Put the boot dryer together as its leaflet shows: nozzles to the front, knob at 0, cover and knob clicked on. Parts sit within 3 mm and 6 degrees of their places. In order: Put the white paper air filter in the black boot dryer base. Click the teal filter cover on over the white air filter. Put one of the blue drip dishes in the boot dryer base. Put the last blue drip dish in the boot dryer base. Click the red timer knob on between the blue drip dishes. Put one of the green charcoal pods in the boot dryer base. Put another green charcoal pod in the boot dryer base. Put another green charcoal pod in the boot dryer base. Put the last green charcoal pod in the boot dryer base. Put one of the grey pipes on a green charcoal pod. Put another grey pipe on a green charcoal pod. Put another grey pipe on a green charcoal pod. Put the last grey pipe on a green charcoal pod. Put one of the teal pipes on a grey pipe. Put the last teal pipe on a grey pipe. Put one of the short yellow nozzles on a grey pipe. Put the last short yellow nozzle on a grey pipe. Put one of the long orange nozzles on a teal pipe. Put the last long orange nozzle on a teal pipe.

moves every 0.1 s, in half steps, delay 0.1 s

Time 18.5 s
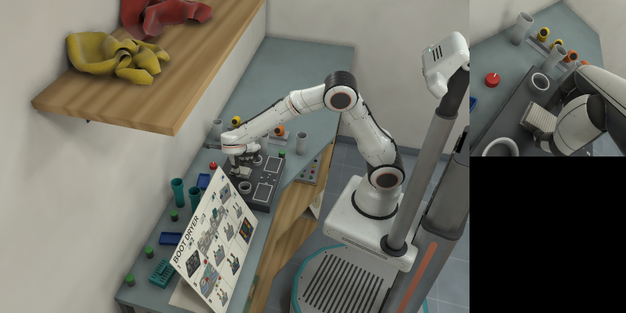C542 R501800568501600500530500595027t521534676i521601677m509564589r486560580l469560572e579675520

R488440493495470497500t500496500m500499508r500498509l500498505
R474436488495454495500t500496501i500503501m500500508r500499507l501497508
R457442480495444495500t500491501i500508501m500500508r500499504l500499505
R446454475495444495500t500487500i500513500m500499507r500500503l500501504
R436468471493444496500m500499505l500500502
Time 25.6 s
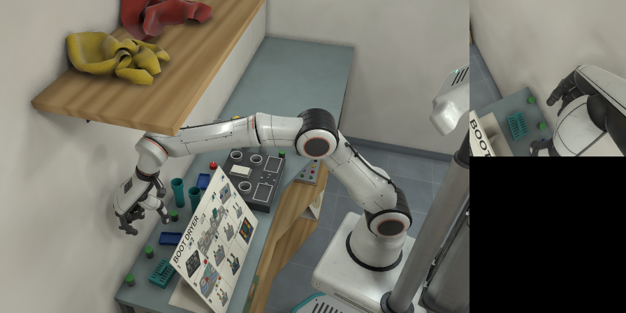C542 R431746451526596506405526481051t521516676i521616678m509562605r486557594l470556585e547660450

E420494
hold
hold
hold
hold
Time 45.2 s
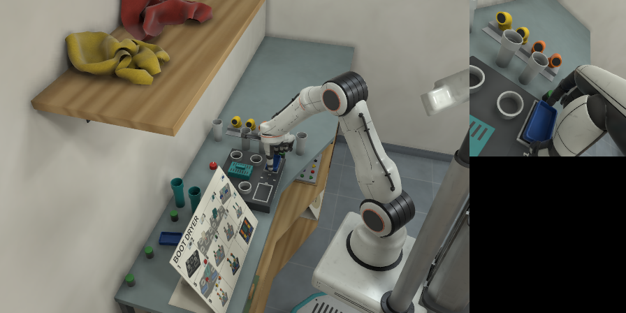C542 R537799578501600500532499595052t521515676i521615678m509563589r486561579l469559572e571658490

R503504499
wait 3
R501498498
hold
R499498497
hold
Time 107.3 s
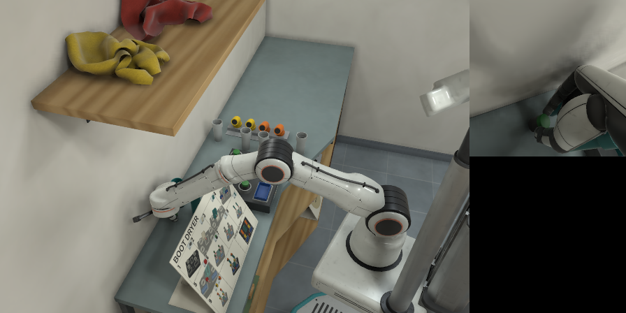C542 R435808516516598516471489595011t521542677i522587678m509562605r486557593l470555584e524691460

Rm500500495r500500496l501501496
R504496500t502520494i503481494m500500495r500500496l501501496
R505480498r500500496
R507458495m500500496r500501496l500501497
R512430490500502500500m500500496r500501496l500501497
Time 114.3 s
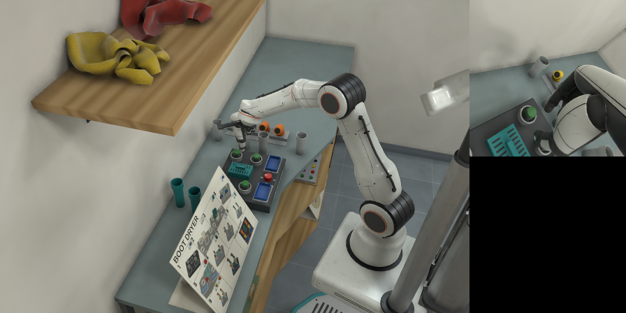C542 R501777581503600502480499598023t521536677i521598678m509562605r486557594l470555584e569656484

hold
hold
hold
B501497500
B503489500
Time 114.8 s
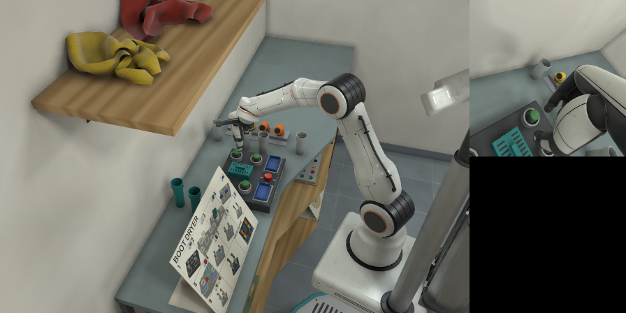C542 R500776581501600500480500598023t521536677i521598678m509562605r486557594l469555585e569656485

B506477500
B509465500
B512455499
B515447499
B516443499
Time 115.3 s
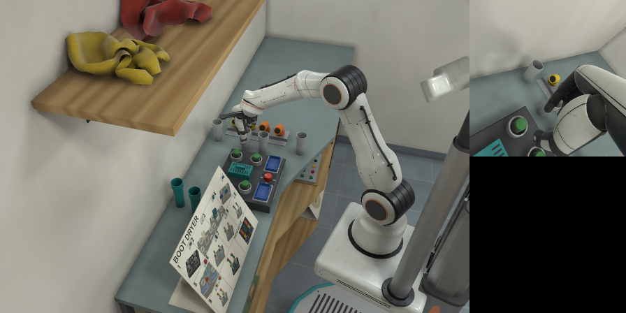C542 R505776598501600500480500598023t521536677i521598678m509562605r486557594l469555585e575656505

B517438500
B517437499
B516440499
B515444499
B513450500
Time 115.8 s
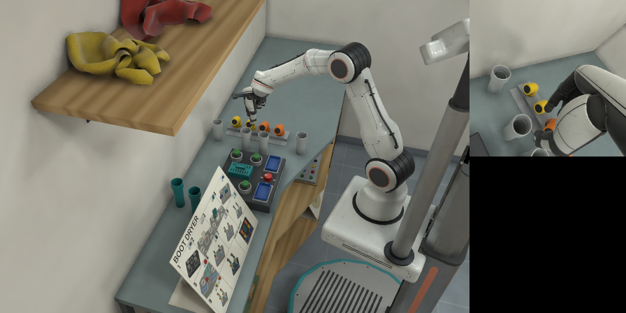C542 R516776630501600500481500598023t521536677i521598678m509562605r486557594l469555585e586656537

B511458500
B509469500
B506482499
hold
hold
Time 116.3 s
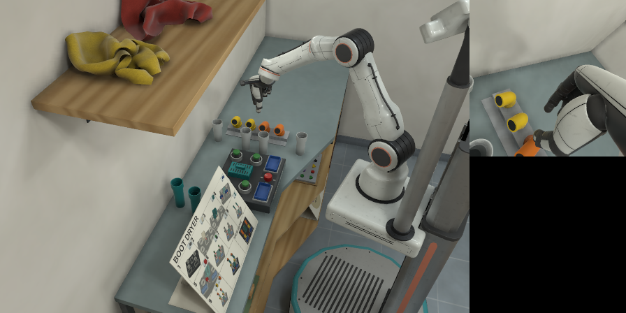C542 R522776648501600500481501598023t521536677i521598678m509562605r486557594l469555585e590656551

R500496496
hold
hold
hold
hold
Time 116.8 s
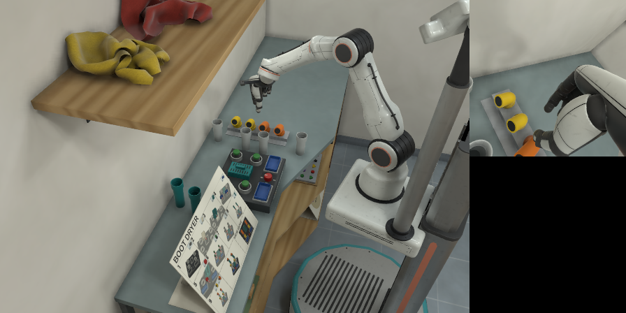C542 R522776647501600500481500598023t521536677i521598678m509562605r486557594l469555585e590656551

R493482496
R480470494500498500500t500497500i500503500
R454478490500496500500t500491500i500508500
R427498485500496500500t500489500i500510500
R411514481500496500500
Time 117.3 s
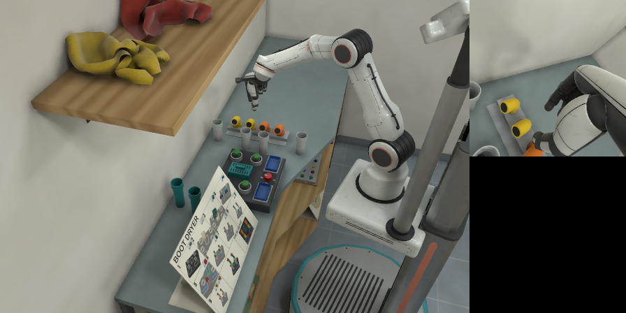C542 R512773645501600500479500598035t521528677i522605678m509562605r486557594l469555585e587658550

R405520480500496500500
R405522478502494501500
R407520479501494503500
R411520481501494503500
R418520485
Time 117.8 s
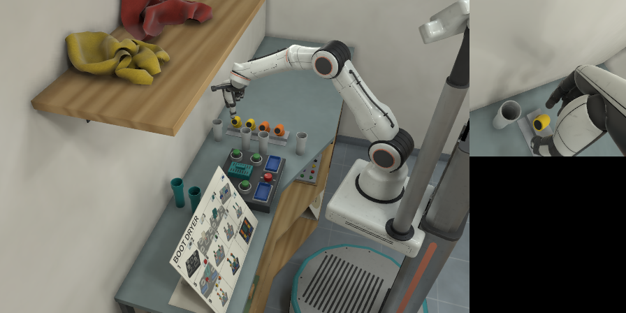C542 R486779640502600500474501597039t521524677i521608678m509562605r486557594l469555585e572669552

R437514488501498503500
R460508491501498503500
R482502495
hold
hold
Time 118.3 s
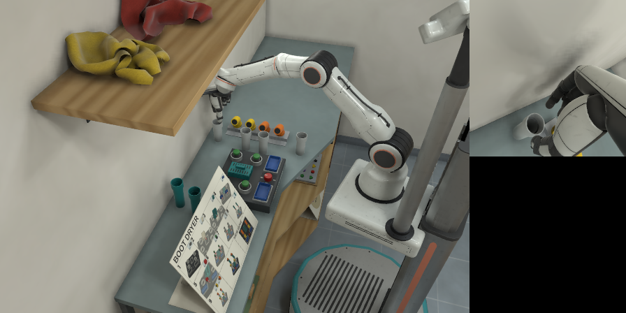C542 R476782638501600500473500596039t521524677i521608678m509562605r486557594l469555585e566676553

hold
hold
R502512501
R501528503502498501500
R501540503
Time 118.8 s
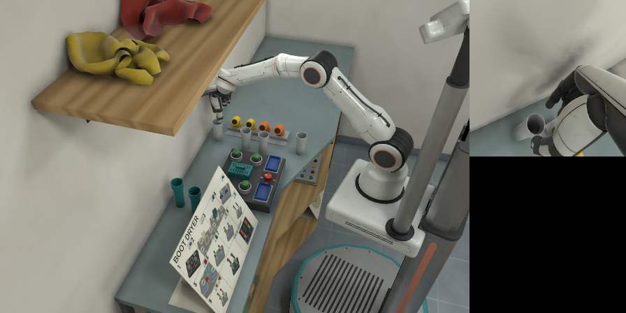C542 R476783639501600500473500596039t521524677i521608678m509562605r486557594l469555585e566676553

R502538501
R503534499
R503526499t500504500i500497500
R503514499t500510500i500491500
R503506499t500513500i500488500
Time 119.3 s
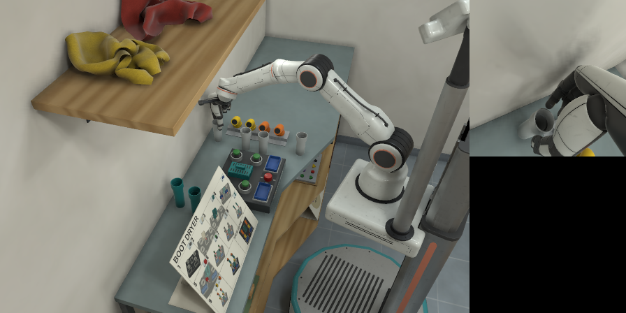C542 R476793639500600501472500596033t521529677i521604678m509562605r486557594l469555585e564680555

Rt500502500i500498500
R503500499t501506499i501493499m500500498r500500498l501501498
Rt501513497i502486497m500499495r500500496l501501496
Rt501518496i502482496r500500496
Rm500500495r500500496l501501496
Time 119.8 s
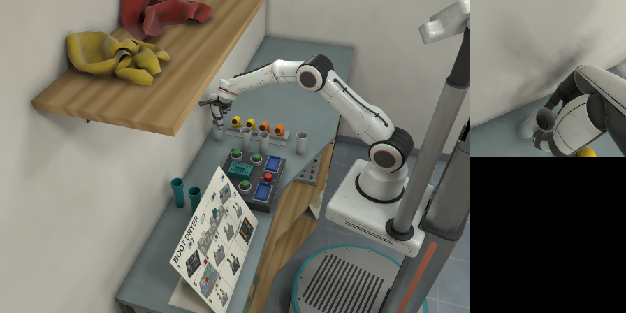C542 R476793639500600501472499596024t522535676i522598678m509561601r486557590l470556581e564680555

Rt501519496i502482496m500500495r500500496l501501497
R501496498m500500496r500500496l501501497
R501478498m500500496r500501496l500501497
R504456493500498500500m500500496r500501496l500501497
R513434475m500500496r499501496l500501497
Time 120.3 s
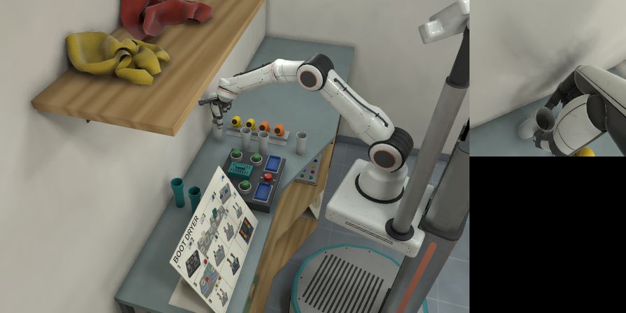C542 R476789639500600501472499596024t521535676i522598678m509562594r486558584l470558576e565678554

R524422454500496500500m500501496r499501496l500501497
R532426433500494500500
R538440418m500502498r500502498
R542454409497496496500
R544460406497494496500
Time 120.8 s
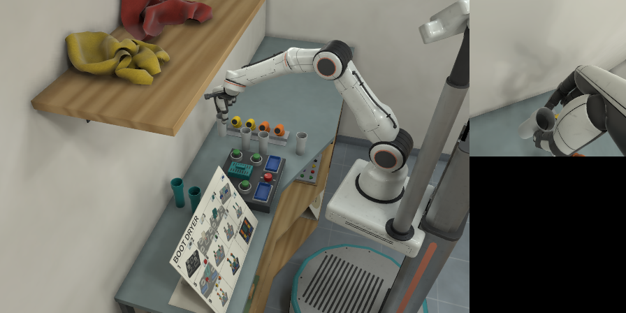C542 R484772620500600502468498595025t521535676i522598678m509564589r486560580l469559573e577659541

R545464404
R547466405496496498500
R545474408496494498500
R541486416
R529506439497496496500
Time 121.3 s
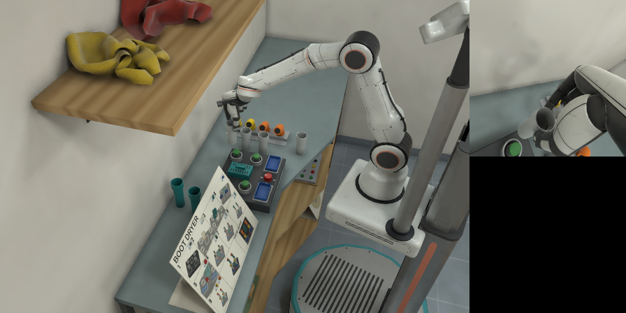C542 R496765596499600502464498593025t521535676i522598678m509564589r486560580l469559573e592647528

R516520468
R509518487
hold
R503498499
hold
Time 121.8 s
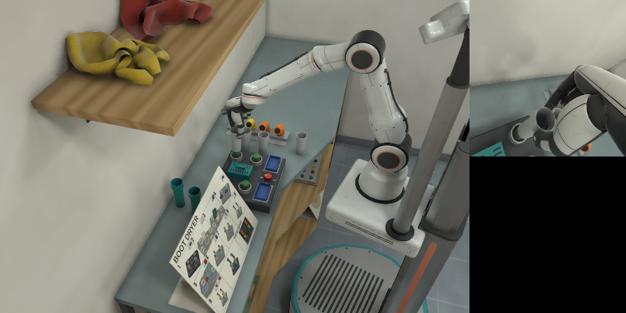C542 R498768591501600501463500593025t521535676i522598678m509564589r486560580l469559573e592646526

R503500499
R504508500499500502500
R504516500500500504500
R504522500
R503526499
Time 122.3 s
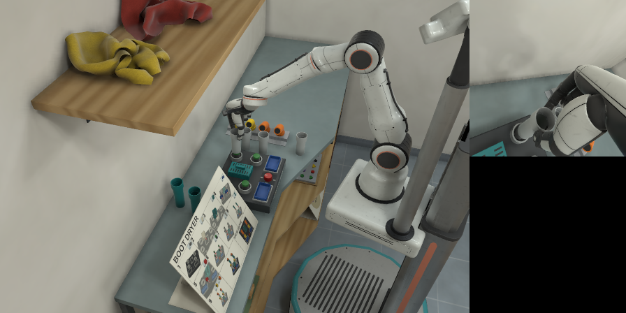C542 R498771591499600500463499593025t521535676i522598678m509564589r486560580l469559573e592647527

R503530499
R503534499
R503532499
R503528499
R503516499
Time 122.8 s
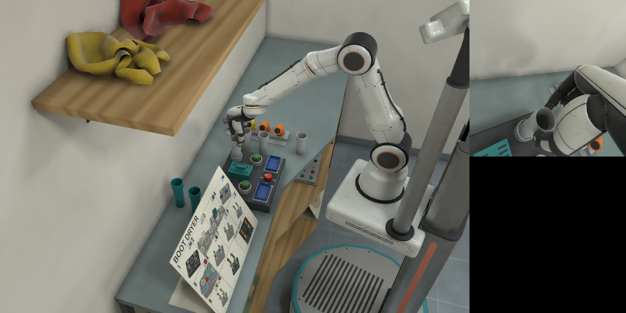C542 R498780591499600501463499593025t521535676i522598678m509564589r486560580l469559573e587649529

hold
hold
hold
Rt502514497i501486497r500501499
Rt500505499i500495499
Rt500499500i500501500r500499500
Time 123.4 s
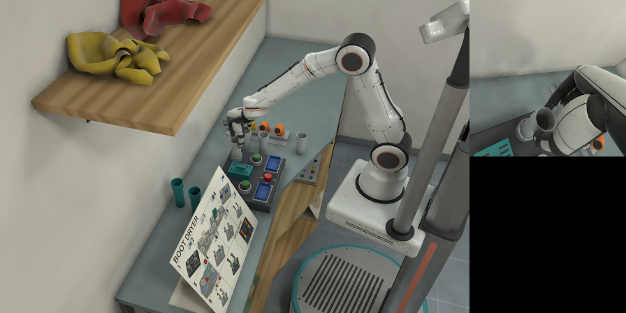C542 R498781591499600501463499593025t521535676i522599678m509564589r486560580l469559573e587650529

Rt500499500r500499500
Rt500498500i501502500
R502498501t500498500i500502500
Rt500495500i500504500m500499502r500500502l500499502
Rt500496500m500499508r500499502l500498505
Rm500497510r500498508
Rm499499510r500499506l502496505
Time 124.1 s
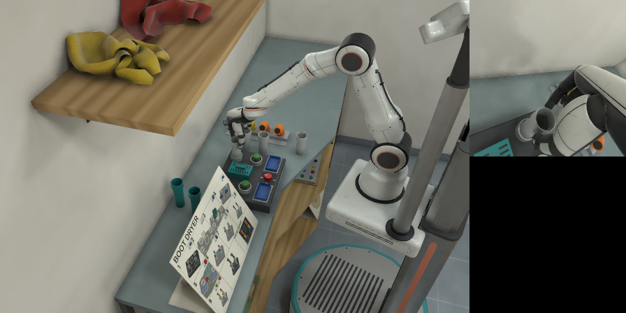C542 R498781591499600501463499593033t521529676i522604678m509563593r486559582l469558575e587650529

R503496499t500498500i499502500m499500507r499499504l502497505
R503480499m500501505r499500503
R504462502i500501500r500500503l500500502
R506442510500502500500r500500503l500501502
R511434526500506500500t500497500i500502500r500500503
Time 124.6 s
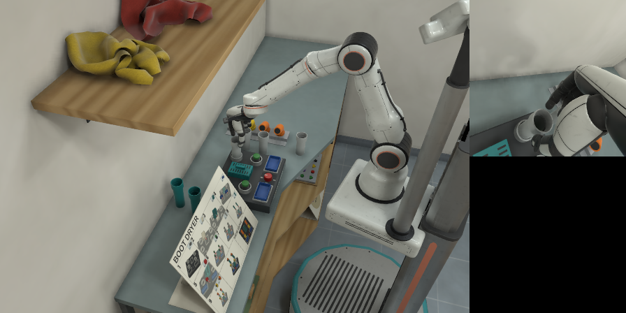C542 R498776592499600501463499593036t521527676i521607678m509562605r486557590l470554582e590648528

R519454555500506500500r500500503l500501502
R529484580499506497500
R534514592499506497500
R533528589500508500500
R531540579500508500500
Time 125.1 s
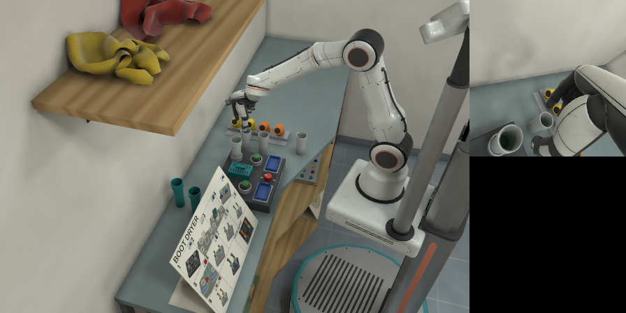C542 R504770610501600500468500595040t521524676i521608678m509562605r486557594l470555584e591649535

R527544566502506501500m500500501
R518542543502504501500
R511534519
R504518505503502499500
hold
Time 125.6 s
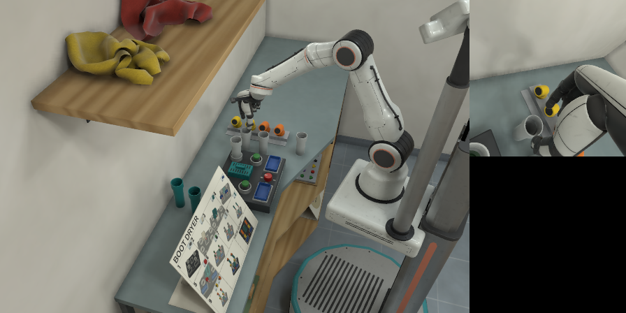C542 R509780622500600499472501596040t521524676i521609678m509562606r486557594l470555584e587653541

hold
R501498498502500501500
hold
hold
R501514498
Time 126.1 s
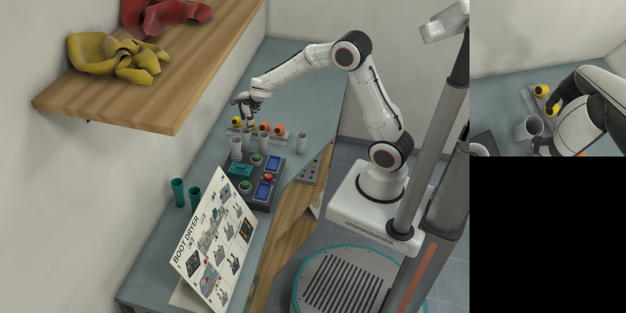C542 R509781622501600500473500596040t521524676i521609678m509562606r486557594l470555584e587653541

R501530498
R501540498
R501538498
R503534499
R503530499t500503500i500497500
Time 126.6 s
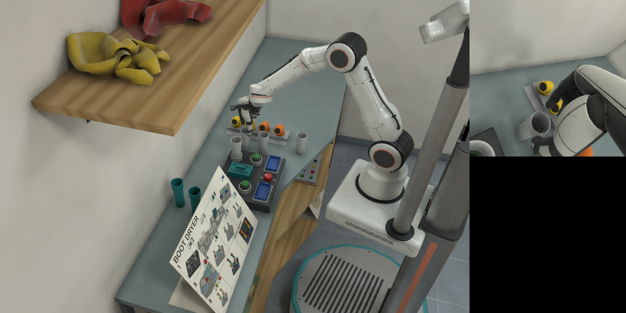C542 R509790622501600500473500596040t521524676i521609678m509562606r486557594l470555584e583657544

R503516499t500509500i500491500
R503506499t500512500i500488500
Rt500502500i500497500
R500500500t500504500i500495499m500500498r500500499l501500499
Rt501511498i501488497m500499495r500500496l501501497
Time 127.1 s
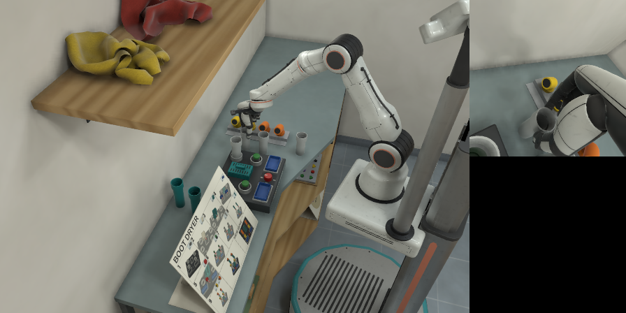C542 R509793622501600500473500596028t521532677i521601678m509562606r486557594l470555584e581658545

Rt501518496i502482496l501501496
Rt502517496m500500495r500500496l501501496
R503498499t502518496i503482496m500500495r500500496l501501497
R504496497m500500496r500500496l500501497
R505482491500498500500m500500496r500501496l500500497
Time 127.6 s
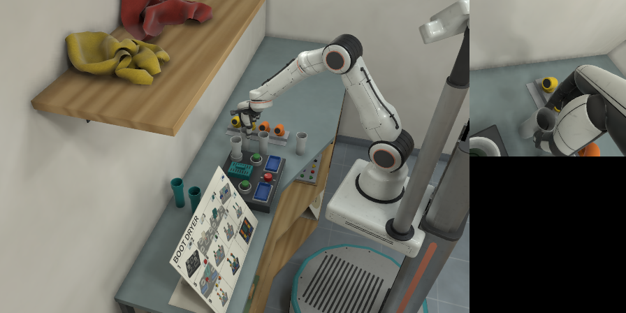C542 R509793622501600500473500596024t521534676i522598678m509561597r486558587l470557579e581658545

R506464483500494500500m500500496r500501496l500501497
R510444467500488500500m500500496r500501496l500501497
R515432449500484500500i501482496m500501496r499501496l500501497
R518426435500482500500
R518428426498482499500m500502498r499502498l500501498
